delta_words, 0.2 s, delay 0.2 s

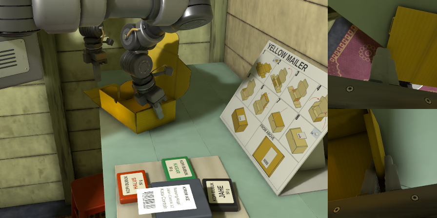R -25 526 1033, 29 92 26, 61 4 -79, 9. L -274 519 1343, 2 100 2, 60 0 -80, 0. Base. Camera 571, -1 44 90, 100 1 0

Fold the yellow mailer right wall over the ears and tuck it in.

R right 1 down 3 near 1 tipaway 1 tipleft 1 close 9 L left 6 down 8 away 12 tipnear 1 tipleft 1 open 1 B500500500
